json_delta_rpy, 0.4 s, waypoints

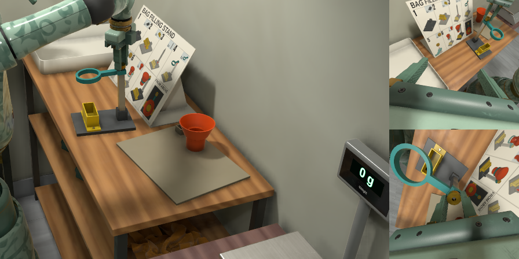R 491 74 209, 2 0 -100, 68 73 2, 29. L 309 448 308, 59 -50 -63, -67 -74 -4, 110. Camera 103 -1533 1003, 32 79 -52, 94 -33 8

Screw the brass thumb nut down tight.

{"right": {"position": {"x": 0.5, "y": -0.6, "z": 0.5}, "rotation": {"roll": 0.2, "pitch": 0.0, "yaw": -2.7}, "grip": 0.22}, "left": {"position": {"x": -0.1, "y": -0.2, "z": 0.2}}}
